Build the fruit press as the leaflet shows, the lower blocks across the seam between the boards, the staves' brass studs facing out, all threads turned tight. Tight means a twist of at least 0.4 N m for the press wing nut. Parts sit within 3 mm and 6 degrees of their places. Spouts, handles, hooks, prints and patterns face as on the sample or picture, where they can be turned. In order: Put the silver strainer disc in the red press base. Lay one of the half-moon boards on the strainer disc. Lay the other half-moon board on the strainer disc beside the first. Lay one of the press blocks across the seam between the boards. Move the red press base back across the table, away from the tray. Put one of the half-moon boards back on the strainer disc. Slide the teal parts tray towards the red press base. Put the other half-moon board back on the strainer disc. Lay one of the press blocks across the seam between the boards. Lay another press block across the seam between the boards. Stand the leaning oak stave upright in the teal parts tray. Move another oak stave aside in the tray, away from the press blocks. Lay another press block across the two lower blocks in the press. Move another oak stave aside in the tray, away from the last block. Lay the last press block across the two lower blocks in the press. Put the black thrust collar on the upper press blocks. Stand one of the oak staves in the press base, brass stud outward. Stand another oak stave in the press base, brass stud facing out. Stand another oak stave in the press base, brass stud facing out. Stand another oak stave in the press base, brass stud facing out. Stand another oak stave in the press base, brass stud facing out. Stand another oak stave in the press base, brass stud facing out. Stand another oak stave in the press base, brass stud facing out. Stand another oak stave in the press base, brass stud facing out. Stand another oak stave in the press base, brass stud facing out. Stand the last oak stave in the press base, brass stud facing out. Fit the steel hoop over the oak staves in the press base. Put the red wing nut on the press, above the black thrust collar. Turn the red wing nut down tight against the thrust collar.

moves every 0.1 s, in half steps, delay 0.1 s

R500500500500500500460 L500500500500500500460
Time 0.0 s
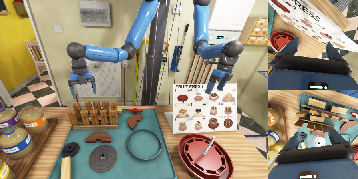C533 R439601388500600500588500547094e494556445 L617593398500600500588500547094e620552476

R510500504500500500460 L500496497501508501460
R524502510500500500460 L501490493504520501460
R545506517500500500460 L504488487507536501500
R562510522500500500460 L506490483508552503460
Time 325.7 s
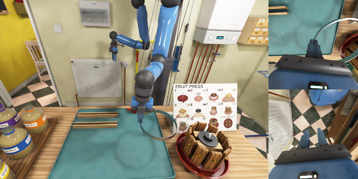C533 R455610555500600500542500409030e531571570 L516616360500600500600500490003e540568436

L593448454500462500500
L599466449500466497500
L602482449500478497500
L602494446499490499500
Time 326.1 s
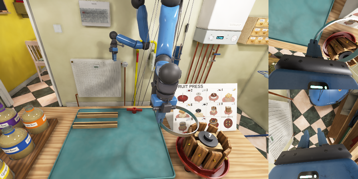C533 R455610555500600500542500409030e531571570 L537606349500600500598500518003e546566428

L600504447500496500500
L595510450
L579512457
L561514467
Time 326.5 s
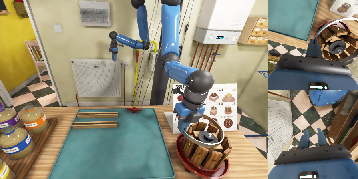C533 R455610555500600500542500409030e531571570 L559607338499600501598501521003e554560418

L538512479
L521510490
L508506494
L503502497
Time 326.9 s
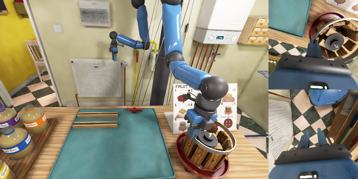C533 R455610555500600500542500409030e531571570 L566610334499600501598501521003e558557414

hold
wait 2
L501500501
L504500501499500501500
L504500501497500506500
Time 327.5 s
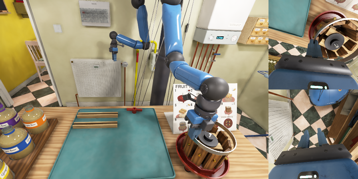C533 R455610555500600500542500409030e531571570 L567610334499600500598501521003e558557413

L501500501499500507500
L500502500499500507500
L499502499499500507500
L497502500499500507500
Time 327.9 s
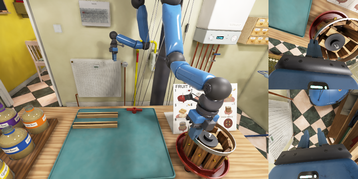C533 R455610555500600500542500409030e531571570 L567611334494600499598506521003e559557414

L497504500499500507500
L499506501499500507500
L499508501499500507500
L500508500499500504500
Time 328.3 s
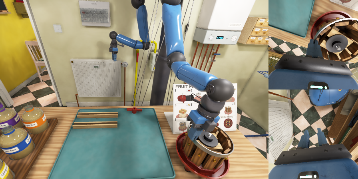C533 R455610555500600500542500409030e531571570 L567612334488599498597512521003e560557414

L500506500499500504510
hold
hold
hold
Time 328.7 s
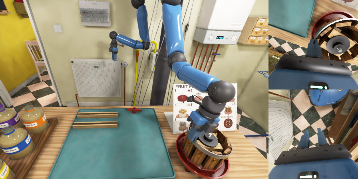C533 R455610555500600500542500409030e531571570 L567613334485599497597515520003e561557415

hold
hold
hold
hold
L501488501
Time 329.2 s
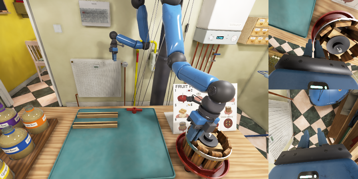C533 R455610555500600500542500409030e531571570 L566613334485599497597515520013e561557415

L497478506
L486480520
L472488537500500500529
L455494557
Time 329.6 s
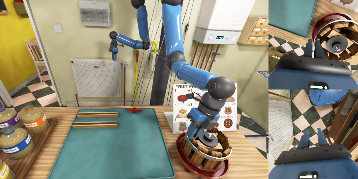C533 R455610555500600500542500409030e531571570 L565610336485599497597515520013e560559416

L442496572500498500500
L432502585501482499500
L428510592503464497500
L428524595503450494500
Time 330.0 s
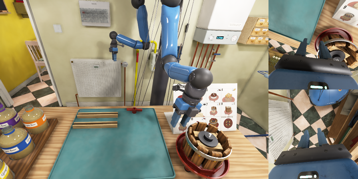C533 R455610555500600500542500409030e531571570 L553609351486599496595514526042e555567431

L431536595503444494500
L435548591504438496500
L437556589507434496500
L437556589507434496500
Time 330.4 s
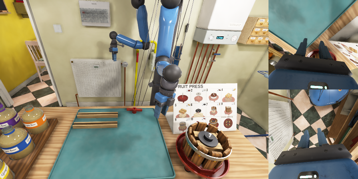C533 R455610556500600500542500409030e531571570 L538617371493600494577510563042e550574453

L438550591506434497500
L438550594506436497500
L441550596507438499500
L442550595506444500500
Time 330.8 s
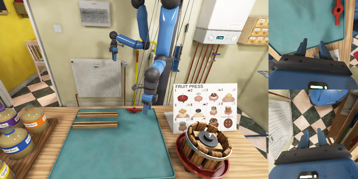C533 R455610555500600500542500409030e531571570 L523628391499600496538504592042e552575468

L447550591506454500500
L454544578504470501500
L463536560503486503500
L475528540501494501500
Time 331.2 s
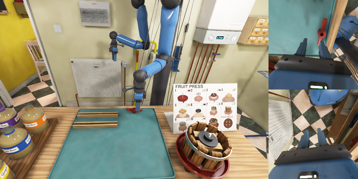C533 R455610556500600500542500409030e531571570 L512639411501600499505501600042e558574476

L486520523
L493510510
L497504503
hold
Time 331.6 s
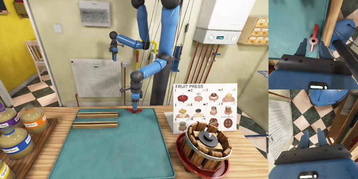C533 R455610555500600500542500409030e531571570 L508644417500600500503500600042e560574477

hold
hold
L499512501
L499524501
L500530500
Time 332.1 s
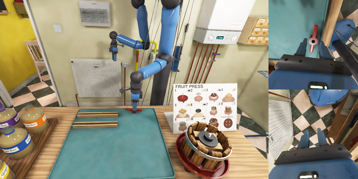C533 R455610555500600500542500409030e531571570 L508645417500600500503500600042e560574477

L500528500
L500522500
L499514499
L500506500
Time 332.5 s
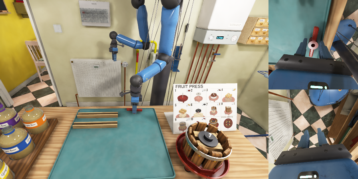C533 R455610555500600500542500409030e531571570 L508651417500600500503500600042e559574476

hold
L501500501500500500460
L500500500500500500460
L500500500500500500460
hold
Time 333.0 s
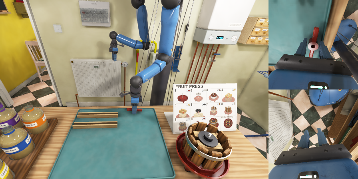C533 R455610555500600500542500409030e531571570 L508652417500600500503500600042e559574475

L500500500500500500465
hold
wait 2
L501484499
L504468496
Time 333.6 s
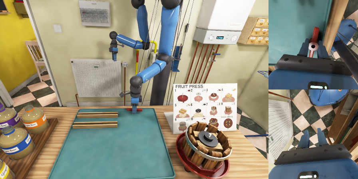C533 R455610555500600500542500409030e531571570 L508652417500600500503500600032e559574475

L514456483
L530448467
L546440447500498500500
L559438435
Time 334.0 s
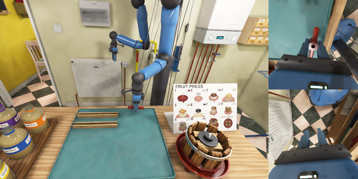C533 R455610555500600500542500409030e531571570 L511643413500600500503500600031e559574477

L568438429
L573436429500498500500
L573436426
L575436425499498499500
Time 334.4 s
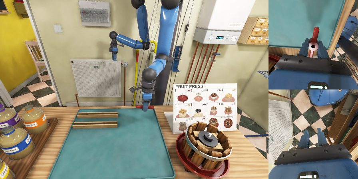C533 R455610555500600500542500409030e531571570 L526630399499600500501500600031e554575473

L573438423
L572442422500498497500
L575448419
L577454416500498500500
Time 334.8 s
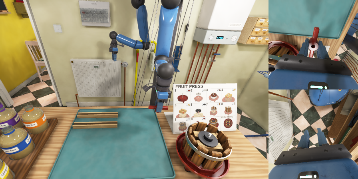C533 R455610555500600500542500409030e531571570 L542617382499600500500500600031e551574460

L580462416500498500500
L583468416499496499500
L586476419
L587480420
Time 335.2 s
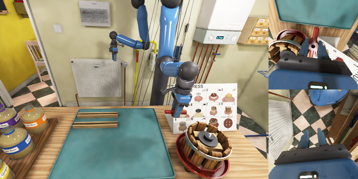C533 R455610555500600500542500409030e531571570 L560608364499600500498500600031e554571441

L586484422
L582488423499498499500
L570492435
L556496449
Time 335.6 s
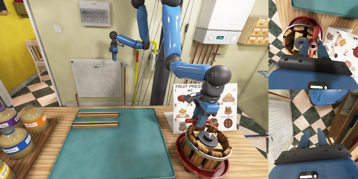C533 R455610555500600500542500409030e531571570 L579606347499600500497500600031e562563423

L535500467
L518502482
L508502491
hold
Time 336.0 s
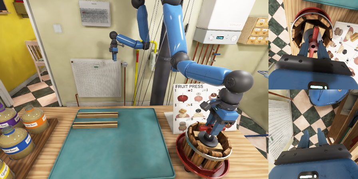C533 R455610555500600500542500409030e531571570 L588606339500600500497500600031e566557416

hold
hold
L500498500
hold
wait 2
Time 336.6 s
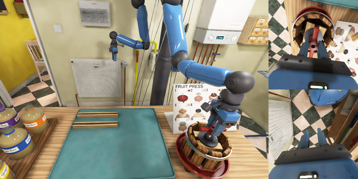C533 R455610555500600500542500409030e531571570 L588606339500600500497500600031e566557415

L499500501
L499506501
L500508500501500501500
L500508500
L500508500499500501500
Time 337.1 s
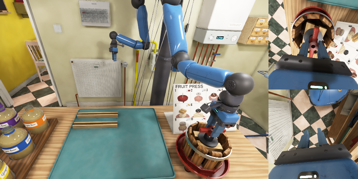C533 R455610555500600500542500409030e531571570 L588608339499600500497499600031e567557415

L501510501
L500506500
hold
hold
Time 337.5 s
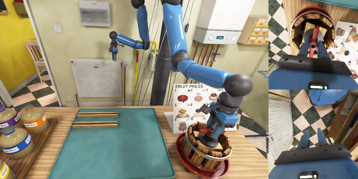C533 R455610556500600500542500409030e531571570 L588609339499600500497500600032e567557415

L500504500500502500500
L500502500500520500500
R500498500 L500500500500542500500
L500500500499564501500
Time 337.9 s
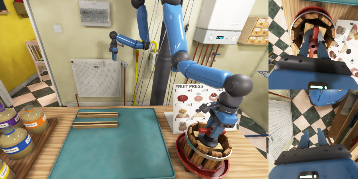C533 R455610556500600500542500409030e531571570 L588609339499600500507500600032e567557415

L500500500499578501500
L500498500499582501500
L500498500499584501500
L500498500499584501500
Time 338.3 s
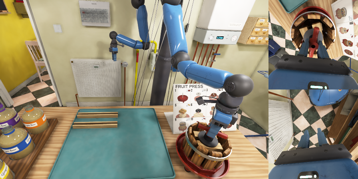C533 R455610555500600500542500409030e531571570 L588609339500600501561500579032e567557415

L500498500499584501500
L500498500499584501500
L499498499499584501500
L499498499497586503500
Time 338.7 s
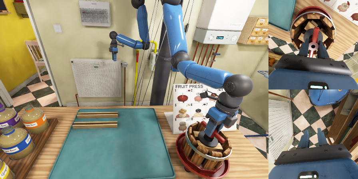C533 R455610555500600500542500409030e531571570 L588609339500600501596500527032e566557415

L499500499497584503500
L499500499497572503500
L499498499499558504500
L499498499499534504500
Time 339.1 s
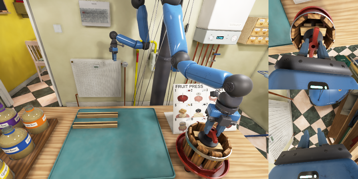C533 R455610556500600500542500409030e531571570 L588609339500600501595500470032e566557415

hold
hold
L499500499500500503540
L499500499500500503540
L499500499499500504540
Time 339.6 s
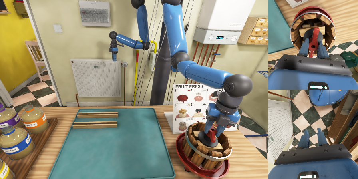C533 R455610556500600500542500409030e531571570 L588609339501600501592500461032e566557415

L499500499500500503540
L500500500500500503540
L499500501499498501540
L500500503499498501530
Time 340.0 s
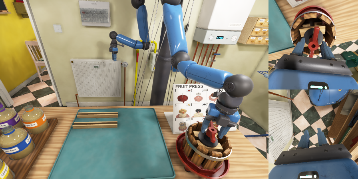C533 R455610555500600500542500409030e531571570 L588609338500600500592501460063e567557415

hold
hold
hold
L501500501
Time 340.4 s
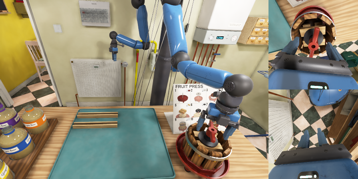C533 R455610556500600500542500409030e531571570 L588609339499600500592501461093e567557416

L513500510500498500500
L530500524500494500500
L558500527500490500500
L581500521500486500500
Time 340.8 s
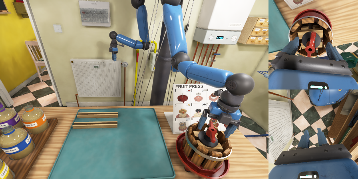C533 R454610555500600500542500409030e531571570 L593609342499600500593501464093e568558417

L581500498500484500500
L565500471500484500500
L539500446500484500500
L512500433500484500500
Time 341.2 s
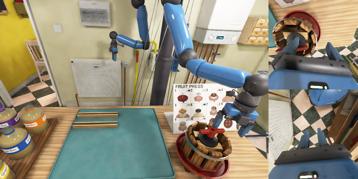C533 R455610556500600500542500409030e531571570 L608609340498600500597501475093e575554414

L480498438500484500500
L455498452500484500500
L438498480499484499500
L432496512499484499500
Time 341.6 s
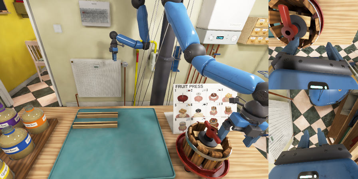C533 R455610555500600500542500409030e531571570 L603609328498600500599502487093e577543403

L441500545500484500500
L462500569500484500500
L492502582501484501500
L522502581501484501500
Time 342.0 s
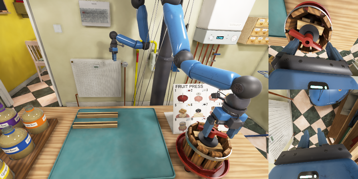C533 R454610555500600500542500409030e531571570 L593609338499600499600501499093e569555413

L547502561501486501500
L562502534503486500500
L565500497503486500500
L558500467500484500500
